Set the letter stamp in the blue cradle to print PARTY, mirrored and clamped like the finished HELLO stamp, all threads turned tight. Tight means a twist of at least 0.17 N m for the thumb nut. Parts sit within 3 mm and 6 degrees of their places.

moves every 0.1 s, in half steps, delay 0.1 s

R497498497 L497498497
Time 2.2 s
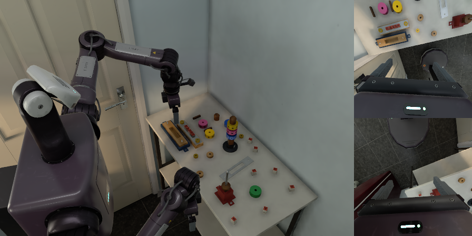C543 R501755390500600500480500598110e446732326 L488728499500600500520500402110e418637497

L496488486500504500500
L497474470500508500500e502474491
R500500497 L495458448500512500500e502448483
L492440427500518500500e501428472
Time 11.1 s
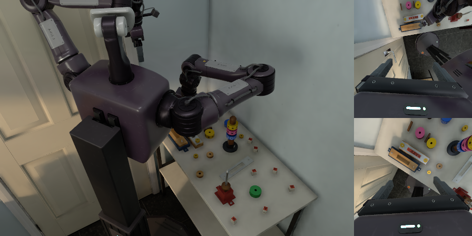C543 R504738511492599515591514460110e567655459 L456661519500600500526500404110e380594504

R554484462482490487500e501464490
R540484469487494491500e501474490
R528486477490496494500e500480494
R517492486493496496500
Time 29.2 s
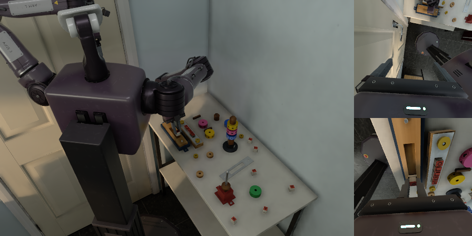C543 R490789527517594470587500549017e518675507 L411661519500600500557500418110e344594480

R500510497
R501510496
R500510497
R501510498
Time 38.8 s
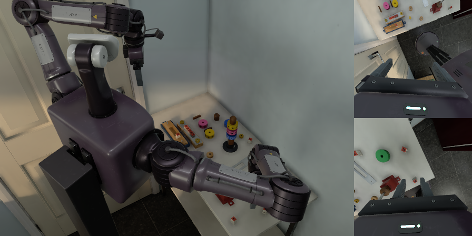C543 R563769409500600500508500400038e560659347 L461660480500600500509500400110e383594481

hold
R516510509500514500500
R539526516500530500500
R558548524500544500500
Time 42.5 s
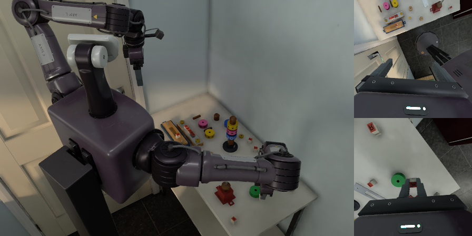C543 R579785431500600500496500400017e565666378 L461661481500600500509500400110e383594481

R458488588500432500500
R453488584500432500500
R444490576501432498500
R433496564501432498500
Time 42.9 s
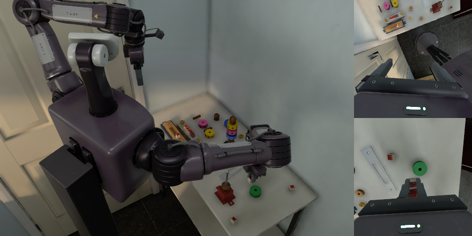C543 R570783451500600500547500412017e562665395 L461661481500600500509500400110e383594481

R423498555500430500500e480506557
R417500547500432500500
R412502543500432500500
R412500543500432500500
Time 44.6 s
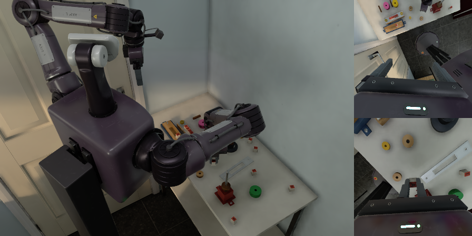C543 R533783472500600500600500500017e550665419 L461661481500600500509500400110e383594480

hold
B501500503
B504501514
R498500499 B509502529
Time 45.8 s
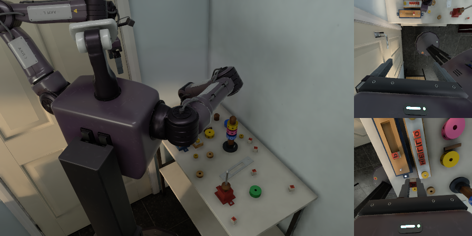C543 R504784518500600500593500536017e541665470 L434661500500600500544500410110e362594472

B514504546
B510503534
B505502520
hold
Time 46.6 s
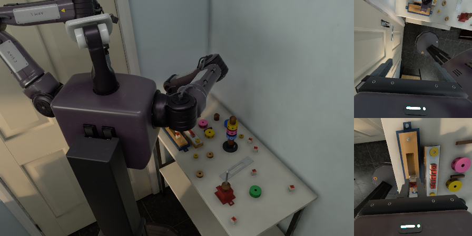C543 R489783530500600500588500548017e530665492 L422660504500600500556500417110e354594466

hold
hold
hold
hold
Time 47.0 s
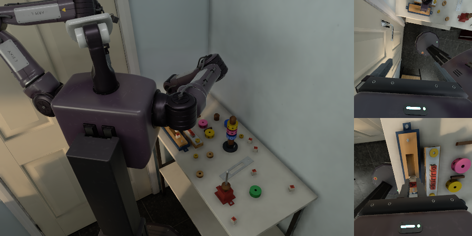C543 R489784531500600500588500548017e530665492 L422661505500600499556500417110e354594466

hold
R494506500500498500500
R488512505
R489514504500498500500
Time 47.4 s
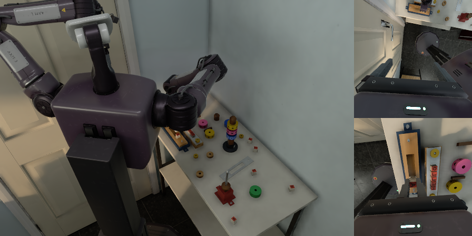C543 R488785531500600500587500549017e529665493 L422661504500600500556500417110e354594466

R493514502
hold
hold
hold
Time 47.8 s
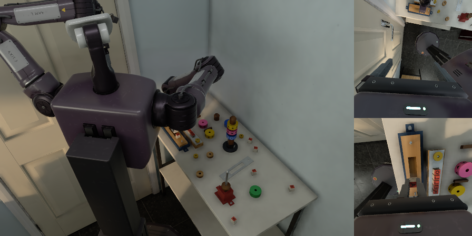C543 R487787532500600500587500549017e527667493 L422661504500600500556500417110e354594466

hold
R501500498
R504502498
R505504497
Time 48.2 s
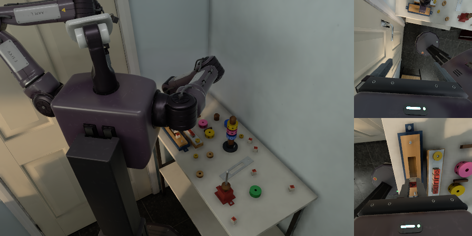C543 R487787532500600500587500549017e527667493 L422661504500600500556500417110e354594466

R504506495
R501510496
R500510497e501520496
R501510498
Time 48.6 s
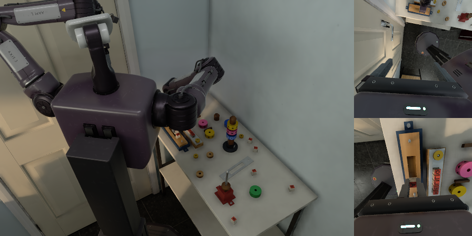C543 R487789532500600500587500549017e527668493 L422661504500600500556500417110e354594466

R501510498
R498508499
R500508497
R500510497
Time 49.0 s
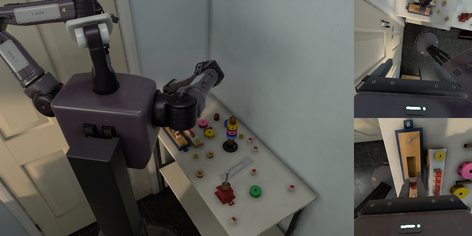C543 R487792532500600500587500549017e527671493 L422661504500600500556500417110e354594466

R500510497
R501510498
R501510498
R500510497
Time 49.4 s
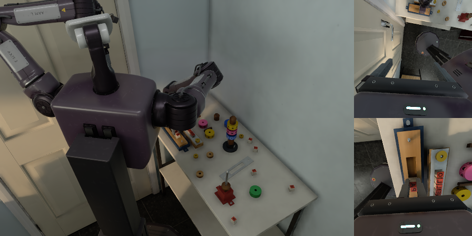C543 R487794532500600500587500549017e526673493 L422661504500600500556500417110e354594466

R500506497
hold
hold
R500502497500500500517
hold
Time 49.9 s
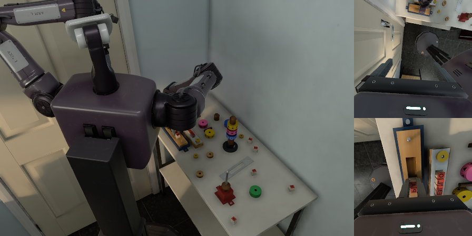C543 R487795532500600500587500549017e526674493 L422661504500600500556500417110e354594466

hold
hold
hold
hold
R504488495500500500504
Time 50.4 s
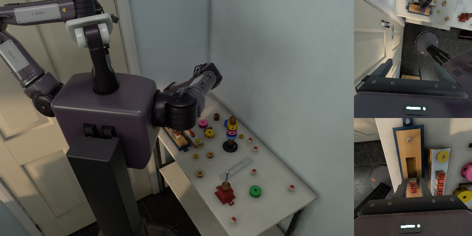C543 R487796532500600500587500549034e525674493 L422661505500600500556500417110e354594466

R508468494
R526458483500502500500e543482484
R558464461500506500500e578488462
R585476439500506500500
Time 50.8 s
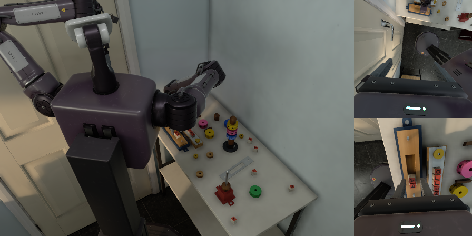C543 R490790530500600500587500549038e531671491 L421661504500600500556500417110e354594466

R596482430500506500500e591486439
R596488424500508500500e591494423
R591494417500508500500
R587496416500506500500e575496409
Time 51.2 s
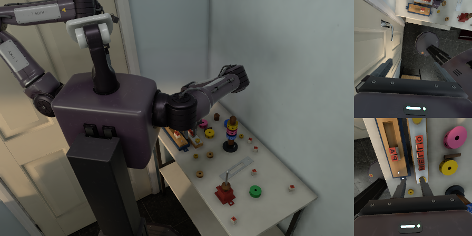C543 R510786516500600500590500544038e552669477 L422661504500600500556500417110e354594466

R587498416500508500500e567502399
R588500412500508500500e556492400
R585500412499506502500e546492396
R585498415500506500500e537492391
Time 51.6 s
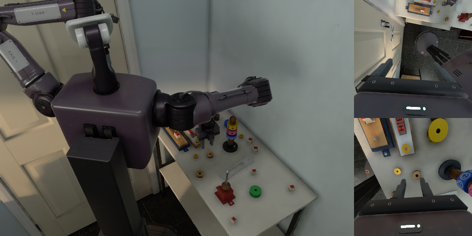C543 R529786497500600500592500538038e567667454 L422661504500600500556500417110e354594466

R589500413498508499500e527492391
R591500417498508499500e517486398
R593502424500508500500
R596502433500508500500
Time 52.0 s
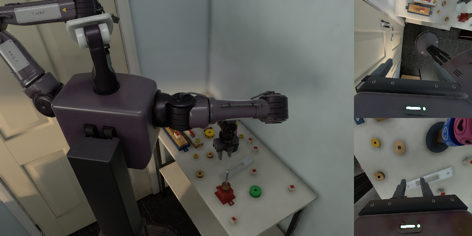C543 R549786478500600500594500533038e573665430 L422661504500600500556500417110e354594466

R604504439500508500500
R608504446500508500500
R609506449500506500500
R607506450500506497500
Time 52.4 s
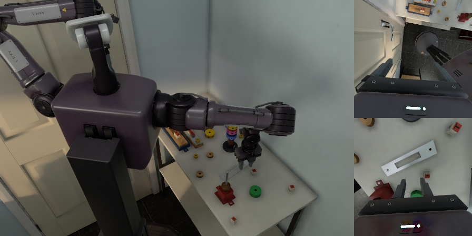C543 R572787465499600500596501528038e573662414 L422661504500600500556500417110e354594467

R610506450500508497500
R609504452500508500500
R607504450500508500500
R605506453501506498500
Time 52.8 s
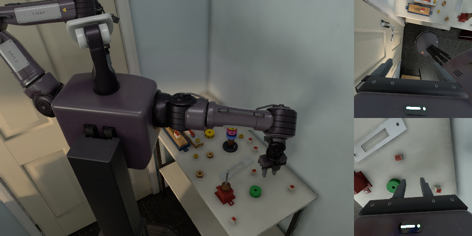C543 R597789454499600500597501522038e573661412 L422661504500600500556500417110e354594467

R596508457501506498500
R573512465
R540522479498502499500
R515522492
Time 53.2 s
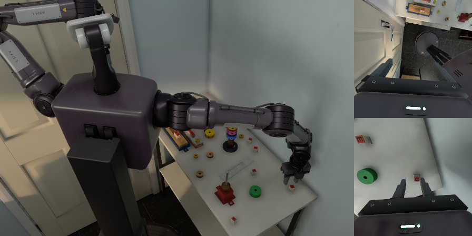C543 R618791445499600500598501518038e573665418 L422661504500600500556500417110e354594467

R503510497
hold
R497498497
hold
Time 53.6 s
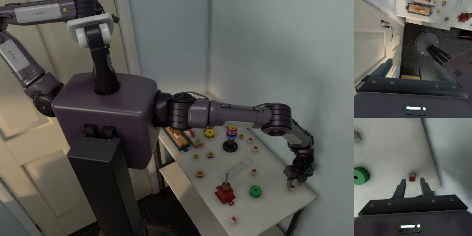C543 R620794444499600500598501518038e573667422 L422661504500600500556500417110e353594466

R497504497500504500500
R497518497500512500500
R495526496500516500500
R497524497
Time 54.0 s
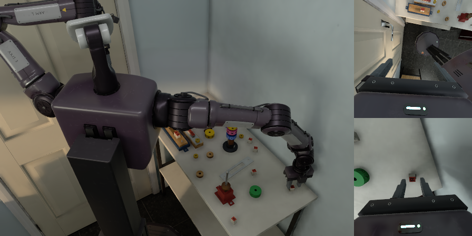C543 R620796444499600500599501514038e573669423 L422661504500600500556500417110e354594467

R497516500
R498504499501502498500
hold
R497496497
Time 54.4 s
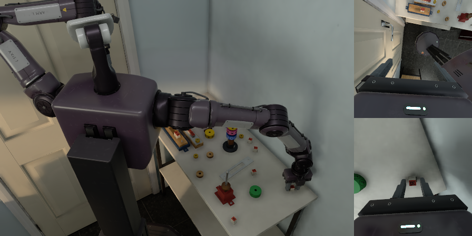C543 R620801444499600500600501509038e573672425 L422661504500600500556500417110e354594467

R497498500500498500462
hold
hold
R497498497
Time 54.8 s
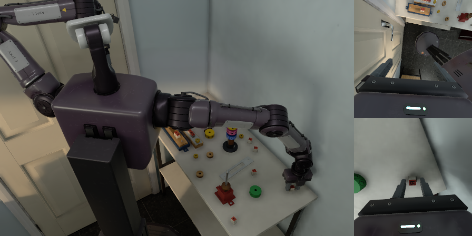C543 R620801444500600500600500509033e573672425 L422661504500600500556500417110e354594467

hold
hold
hold
hold
hold
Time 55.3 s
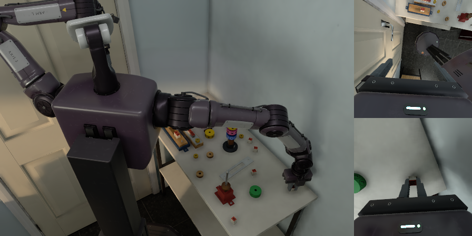C543 R620801443500600500600500509017e573672425 L422661504500600500556500417110e354594467

hold
R496498502
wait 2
R496498499
hold
R497494497
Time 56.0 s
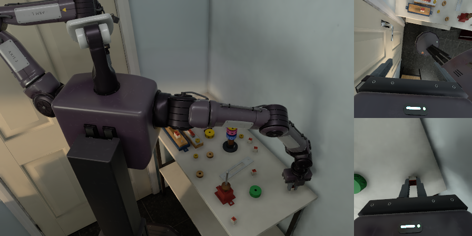C543 R620801444500600500600500509017e573672425 L422661504500600500556500417110e354594467

R498476499
R497452500500502500500
R483434504500508500500
R464430508500516500500
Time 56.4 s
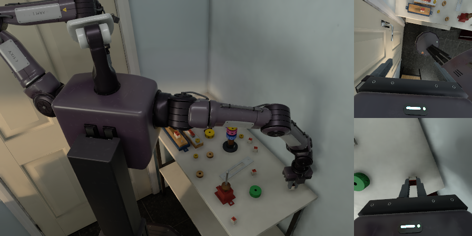C543 R620796444500600500600500509017e573668422 L422661504500600500556500417110e354594466

R432450520500532500500
R403476532500546500500
R391488540500552500500
R388490540499554502500
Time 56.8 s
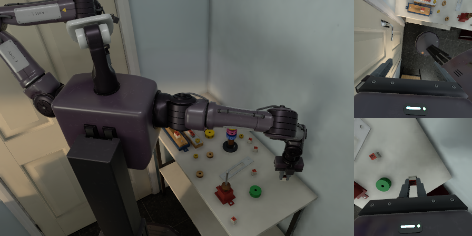C543 R606785449500600500599500485017e572660409 L422661504500600500556500417110e354594466

R387490542500556503500
R387490542502558501500
R390492547500556500500
R392494554500556500500
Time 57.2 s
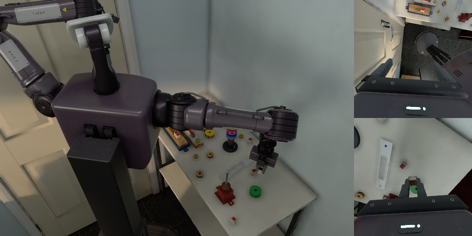C543 R581783458500600500584500446017e572659407 L422661504500600500556500417110e354594467

R397496564500558500500
R403498572500558500500
R406498574500558500500e504524586
R406498574500558500500
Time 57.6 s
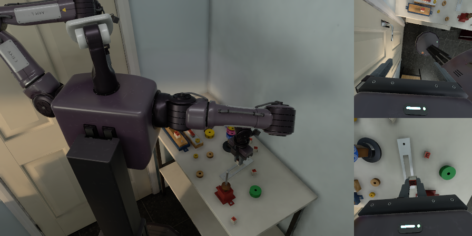C543 R559783472500600500554500416017e573663418 L422661504500600500556500417110e354594467

R407496576500558500500
R406498571499558502500
R406498574502558501500
R407500576500558500500
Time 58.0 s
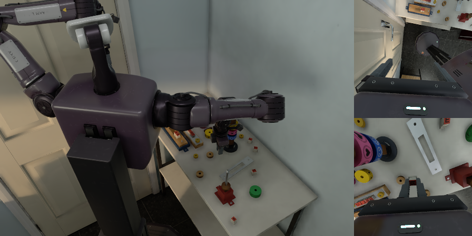C543 R536782491500600500507500400017e570671444 L422661504500600500556500417110e354594466

R409502574500558500500e454530601
R407502576500558500500
R407504578500558500500
R409508577500558500500
